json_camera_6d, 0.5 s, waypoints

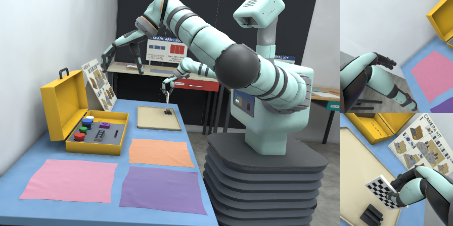R -16 -113 1676, -10 95 28, -99 -7 -13, 0, tips 16 30 104, 22 43 104, 7 42 105. L -129 -121 791, -10 96 27, 98 5 19, 81, tips 13 10 103, 18 -89 104, 3 -90 105. Base. Camera 488, 11 -96 -28
{"right": {"position": [-0.016, -0.113, 1.676], "rotation": [0.106, 0.292, -0.951, -0.989, -0.069, -0.131], "gripper": 0.000, "thumb": [0.016, 0.030, 0.104], "index": [0.022, 0.043, 0.104], "middle": [0.007, 0.042, 0.105]}, "left": {"position": [-0.129, -0.121, 0.791], "rotation": [-0.170, -0.289, 0.942, 0.980, 0.051, 0.193], "gripper": 0.081, "thumb": [0.013, 0.010, 0.103], "index": [0.018, -0.089, 0.104], "middle": [0.003, -0.090, 0.105]}, "base": [0.000, 0.000, 0.000]}

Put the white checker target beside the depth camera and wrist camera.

{"right": {"position": [-0.094, -0.070, 1.493], "rotation": [0.096, 0.290, -0.952, -0.989, -0.077, -0.123], "gripper": 0.000, "thumb": [0.017, 0.054, 0.093], "index": [0.016, 0.031, 0.098], "middle": [0.005, 0.033, 0.100]}, "left": {"position": [-0.130, -0.121, 0.791], "rotation": [-0.170, -0.290, 0.942, 0.980, 0.052, 0.193], "gripper": 0.081, "thumb": [0.013, 0.010, 0.103], "index": [0.018, -0.089, 0.104], "middle": [0.003, -0.090, 0.105]}, "base": [0.000, 0.000, 0.000]}
